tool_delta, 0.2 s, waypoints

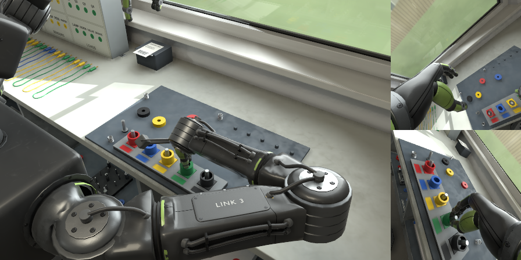R -42 640 620, 3 100 4, -5 -4 100, 5, tips 15 35 124, 24 52 125, 6 58 125, -10 43 56, -22 42 51. L -135 286 790, -1 100 0, -63 0 -78, 75, tips 15 -1 124, 24 -89 125, 6 -93 125, -10 -40 66, -21 -39 59. Base. Camera 709, -2 65 76, 100 2 0

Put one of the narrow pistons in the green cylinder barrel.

R501501494500500500521t500489500i501516500m500511499r500499503l500498503 L465515514500500507482t500490500i500505500m500509500r500500500l500500500 B500500500
